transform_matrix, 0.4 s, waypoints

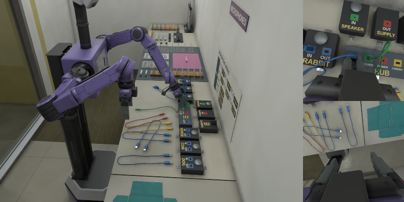R 347 -429 330, 0 0 -100, 0 -100 0, 94. L 643 77 58, 50 1 -86, -1 -100 -2, 15. Base. Camera 508 -1311 951, -5 84 -54, 100 6 0
right matrix: 1.000 0.001 0.001 0.347 0.001 -1.000 -0.001 -0.429 0.001 0.001 -1.000 0.330; gripper: 0.094
left matrix: 0.864 -0.012 0.504 0.643 -0.021 -1.000 0.014 0.077 0.504 -0.023 -0.863 0.058; gripper: 0.015
base: 0.000 0.000 0.000

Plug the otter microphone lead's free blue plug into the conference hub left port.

right matrix: 1.000 0.001 0.002 0.346 0.001 -1.000 -0.001 -0.429 0.002 0.001 -1.000 0.330
left matrix: 0.868 -0.010 0.497 0.642 -0.020 -1.000 0.015 0.078 0.496 -0.023 -0.868 0.060; gripper: 0.028
base: 0.000 0.000 0.001
